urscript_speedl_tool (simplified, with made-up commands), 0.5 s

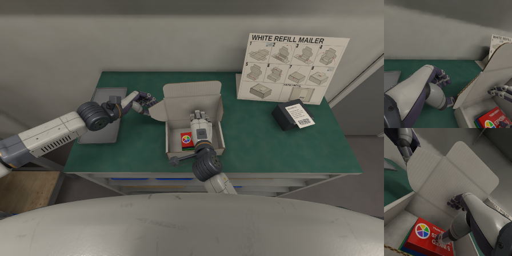R 12 595 348, -6 81 58, -8 -58 81, 84, tips 15 -2 124, 21 97 125, 4 98 125, -13 98 121, -28 97 106. L -157 542 411, 74 67 8, 4 7 -100, 34, tips 15 -23 124, 21 -71 126, 4 -71 125, -12 -72 122, -28 -74 109. Base. Head 0 60. Camera 1485, 0 87 50, 100 0 0

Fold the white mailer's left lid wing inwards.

right: speedl(in_tool([0.000, 0.000, 0.000, 0.00, 0.00, 0.00]), a=5)
right: rq_move(0)
right: set_thumb([-0.001, -0.002, -0.001])
right: set_index([-0.002, 0.001, 0.000])
right: set_middle([0.000, 0.000, 0.000])
right: set_ring([0.000, 0.000, 0.000])
right: set_little([0.000, 0.000, 0.000])
left: speedl(in_tool([0.081, 0.055, 0.079, -0.05, 0.15, -0.04]), a=5)
left: rq_move(167)
left: set_thumb([0.000, -0.003, 0.000])
left: set_index([0.000, 0.004, 0.000])
left: set_middle([0.000, 0.003, -0.001])
left: set_ring([0.000, 0.002, 0.000])
left: set_little([0.000, 0.002, 0.001])
set_base([0.000, 0.000, 0.000])
set_head([0.00, 0.00])
